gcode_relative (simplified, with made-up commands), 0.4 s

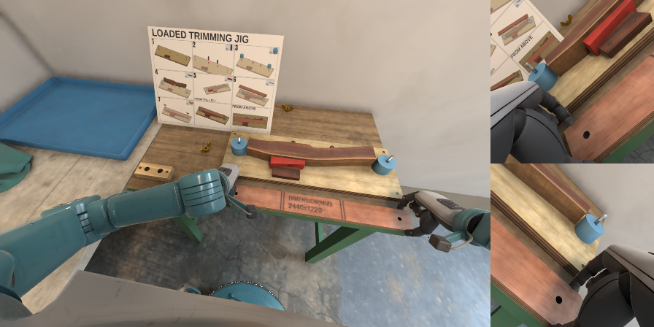R 404 -366 8, 0 0 -100, 100 -1 0, 34, tips 15 13 124, 15 78 125, 6 45 63. L 404 91 8, -1 -1 -100, -100 -1 1, 33, tips 15 -14 124, 15 -79 125, 6 -45 63. Base. Camera 170 12 489, 57 10 -82, 17 -99 0

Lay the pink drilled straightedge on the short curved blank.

T1 G91 G1 X39.0 Y7.5 Z50.4 A0.0 B0.0 C0.0 S18.2
T2 G91 G1 X39.1 Y7.6 Z49.5 A0.0 B0.0 C0.0 S17.6
